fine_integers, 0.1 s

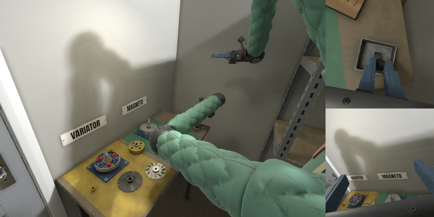R 663 -414 516, 80 59 -7, 58 -80 -14, 110. L 692 -433 84, 46 -7 -88, -14 -99 0, 14. Base. Camera 231 433 624, 62 -64 -44, -70 -71 4
66341,-41433,51648,-19254,-4832,-17131,11000,69249,-43295,8448,30078,-2191,7479,1426,0,0,0

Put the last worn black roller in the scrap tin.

66350,-41414,51649,-19252,-4828,-17130,11000,69274,-43090,8459,30081,-2191,7482,25,-9,0,2
